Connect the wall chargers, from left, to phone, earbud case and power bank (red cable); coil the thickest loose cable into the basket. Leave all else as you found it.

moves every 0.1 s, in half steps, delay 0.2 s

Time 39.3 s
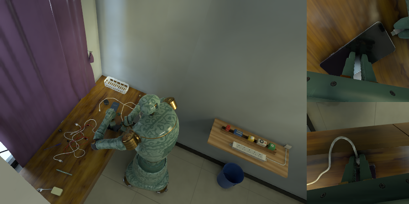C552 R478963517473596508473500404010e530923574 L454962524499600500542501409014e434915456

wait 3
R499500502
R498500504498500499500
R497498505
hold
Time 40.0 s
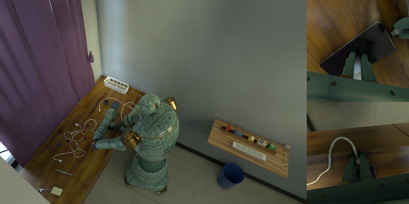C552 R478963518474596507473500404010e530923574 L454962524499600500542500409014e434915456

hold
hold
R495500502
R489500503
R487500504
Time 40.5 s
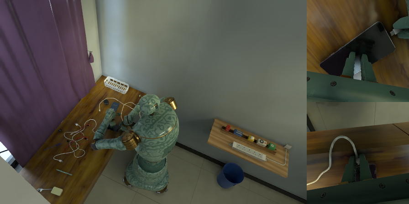C552 R478963518474596507473500404010e530922574 L454962524499600500542500409014e434915456

R487500504
R487502504499502502500
R487502504
hold
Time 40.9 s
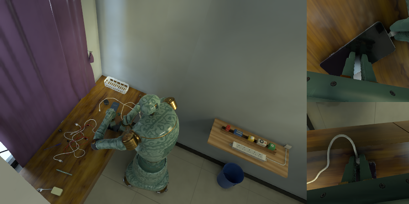C552 R476963518475597507473500404010e530922574 L454962524499600500542501409014e434915456

R488500505 L508524497
R487500504
hold
R486502506
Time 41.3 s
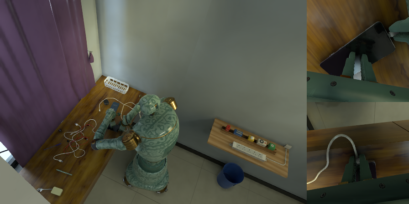C552 R476963518475597507472499404010e529922574 L454962524499600500542501409014e434915456

hold
hold
hold
R497502501
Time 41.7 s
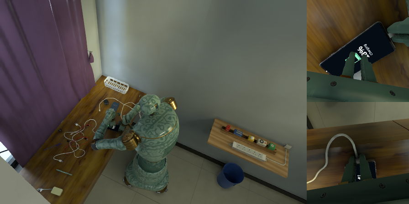C552 R475963519475597507472499404010e529922574 L454962524499600500542501409014e434915456

R495500502
R496500503
R499500502502500501512
hold
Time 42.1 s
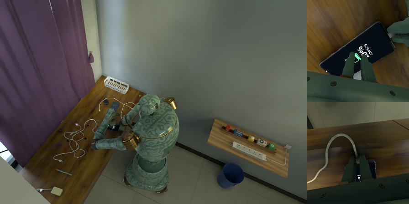C552 R475963519474596507472499404010e529922574 L454962524499600500542501409014e434915456

hold
hold
hold
hold
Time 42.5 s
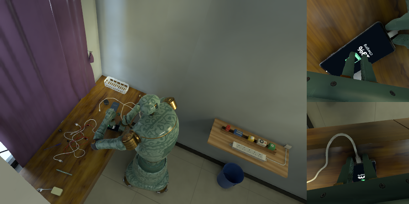C552 R475963519474596508472500404022e529922574 L454962524499600500542500409014e434915456

R500494500 L506516496
R500482500 L506508496
R503464499 L506490496
R504450500500496500500 L504470497
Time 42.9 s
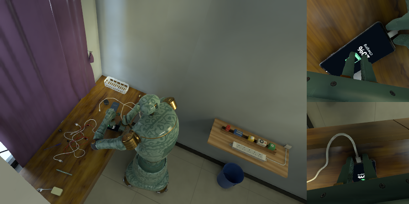C552 R475961519474596508472500404022e529921574 L454962524500600500542500409014e434915456

R504446509500488500500 L499448497500498500500
R502454521500476500503 L500440491501498498500
R500470536500460500500 L501442471503496495500
R495482549501448498500e542508537 L501446454503490490540
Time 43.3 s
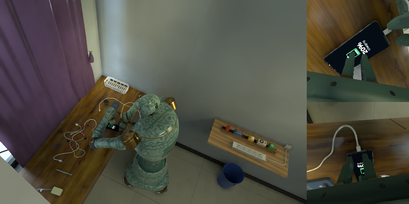C552 R476951521473596505482500402024e527915579 L454952523500600501543500410015e430909456

R494488555501440498500e548514534 L503452437505488487540
R495490558501436498500e546508533 L503458429505488487540
R495492558501436498500e541502530 L503470441504490488530
R492492559500436500500e534500526 L502482461502492492500
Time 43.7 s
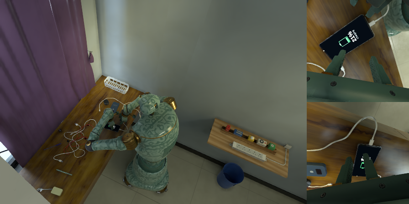C552 R474947534475596491531499405025e536916587 L454941509509599505551500414084e426902442

R490492555502436501500e522498518 L501492480
R483492550503436499500e506494510 L500498496501498498500
R470492536503436499500e484488496
R457490523502436501500e465486484 L501500498
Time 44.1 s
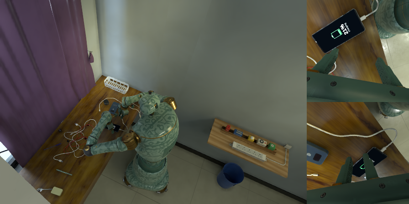C552 R472945544481596482567499426025e541916591 L455939506511599507553500415085e426900435

R447490515502436501500e450484474
R443490514504438500500e442480468
R442490513504438502500
R443490511504436502500
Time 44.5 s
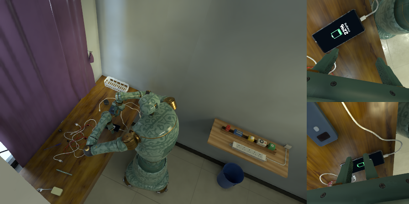C552 R461943549492597475594499465025e531912586 L455939505511599507553500415085e426900435

R444490512504438502500
R449490512504444502500
R461492509504458502500
R475496505504472502500
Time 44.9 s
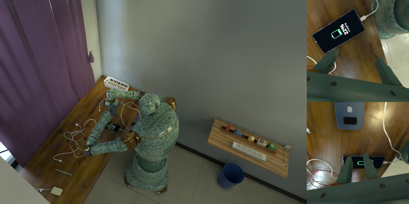C552 R449942551503597474599500511025e517904576 L455939505511599507553500415085e426900435

R487498503
R497498501502496501500
hold
hold
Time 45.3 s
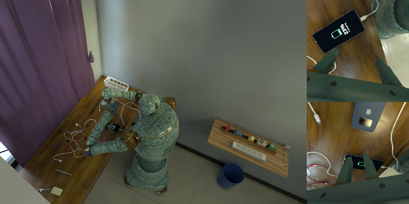C552 R446941552506597476597500524025e513901572 L455939505511599507553500415085e426900435

R500500500
hold
B501500500
B503501499
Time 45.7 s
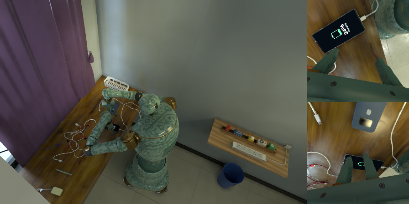C552 R446941552506597476597500524025e513901572 L455939505511599507553500415085e426900435

B506502498
B510503497
B513504497
B516505496
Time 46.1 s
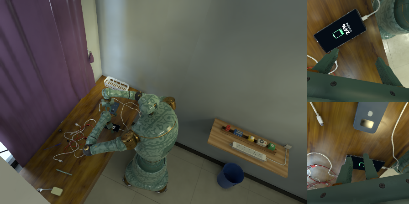C552 R444941553506597476597500523025e511901574 L453939507511599507553500415085e423900437

B518506495
B520507495
B521507495
B522507494
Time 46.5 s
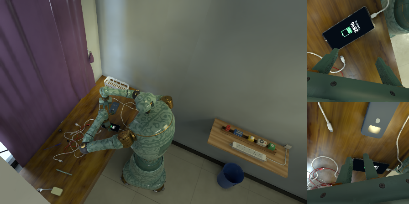C552 R437941558505597476598500522025e505901577 L445939511511599507552500414085e415900442

B523508494
B523508494
B523507494
B522507494
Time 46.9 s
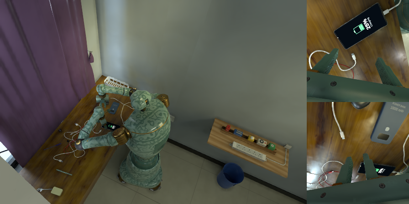C552 R429941564505597476598500520025e498901582 L436939517512599506550500413085e405900448

B520506495
B517505495
B515505496
B512504497
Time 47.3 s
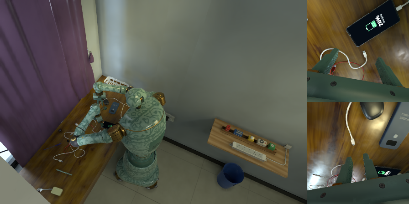C552 R422941570505597476598500518025e491901587 L428939523512599506548500412085e396900454

B509503498
B506502498
hold
hold
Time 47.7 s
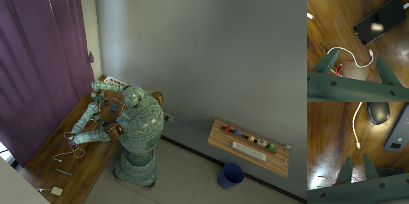C552 R419941573504597476598500518025e488901589 L425939526512599506548500412085e392900457

hold
R502512496
R505528496
R506544492500502500500
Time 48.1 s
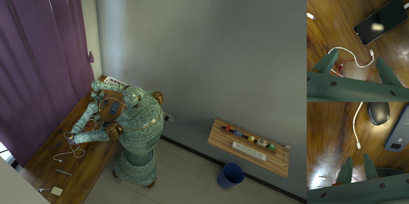C552 R419942572504597476598500518025e488901589 L425939526512599506548500412085e392900457

R509554491502504501500
R506548492
R505534496
R504518497
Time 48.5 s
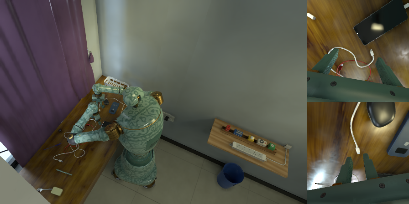C552 R420953571504597476599500516025e490908587 L425939526512599506548500412085e392900457

hold
hold
R501498498
R501500498
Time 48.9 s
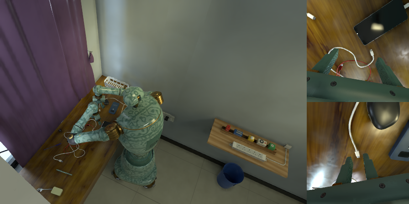C552 R421955571504597476599500516025e491909587 L425939526512599506548500412085e392900457

R501506498
R500514496500502500500
R502522492
R503526490
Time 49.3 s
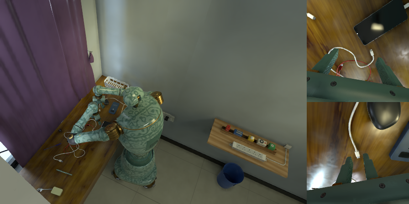C552 R421957570504597476599500515025e491910586 L425939526512599506548500412085e392900457

R502524492
R500516496
R501508498500502500500
R501502498
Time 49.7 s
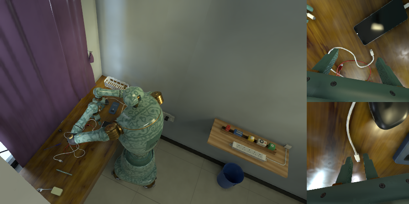C552 R421962568504597476599500515025e491912584 L425939526512599506548500412085e392900457

hold
hold
hold
hold
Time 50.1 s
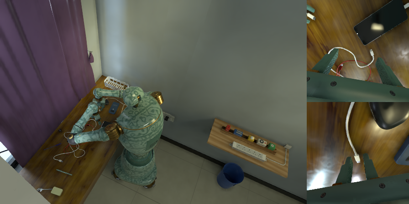C552 R421962568504597476599500514025e491912584 L425939526512599506548500412085e392900457

R502502501
R502504501
R500506500
R500506500
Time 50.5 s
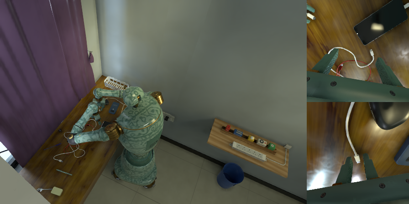C552 R421963568504597476599500514025e491912584 L425939526512599506548500412085e392900457

R501506498
R501506498
R500498500
hold
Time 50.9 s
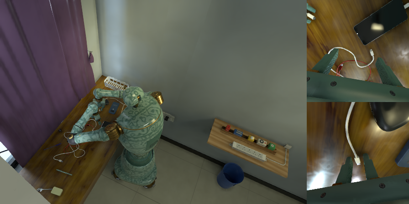C552 R421964568504597476599500514025e491912584 L425939526512599506548500412085e392900457

hold
hold
hold
R501500498
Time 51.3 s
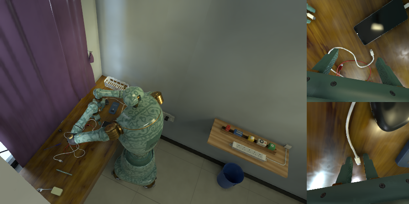C552 R421963568504597476599500514025e491912584 L425939526512599506548500412085e392900457

R501500498500500500496
hold
R501500498500500500496
hold
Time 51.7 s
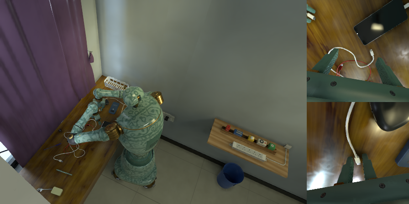C552 R421964568504597476599500514021e491912584 L425939526512599506548500412085e392900457

R500498500500500500496
hold
R500500500499500502497
R503500499
